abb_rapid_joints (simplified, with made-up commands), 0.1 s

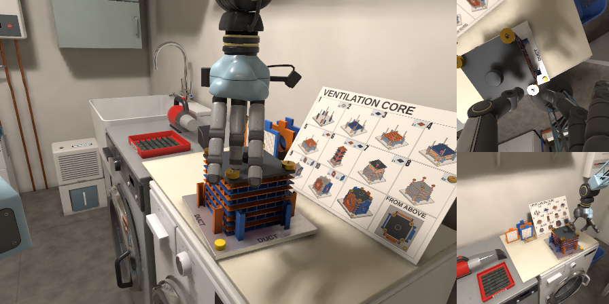R joints 12 12 -13 127 5 41 113, 497 -197 203, 1 0 -100, -79 -61 -1, 34, tips 0 -30 176, 30 119 162, 0 28 178, -30 120 161. Torso joints 530. Base. Camera 92 -519 402, 71 60 -36, 65 -76 3
MoveAbsJ [12.3,12.0,-13.5,127.4,5.0,40.5,113.2], v10, fine, tool0;
g_MoveTo 33.8;
Set_thumb [0.0,-29.5,176.0];
Set_index [30.3,118.5,162.5];
Set_middle [0.0,27.6,177.8];
Set_ring [-30.3,120.1,161.0];
Set_torso [529.8];
Set_base [0.0,0.0,0.0];

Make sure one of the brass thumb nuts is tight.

MoveAbsJ [14.9,12.0,-10.2,127.3,4.0,40.7,93.4], v150, fine, tool0;
g_MoveTo 34.1;
Set_thumb [0.0,-29.7,175.9];
Set_index [30.3,123.1,158.8];
Set_middle [0.0,28.0,177.9];
Set_ring [-30.3,123.5,157.7];
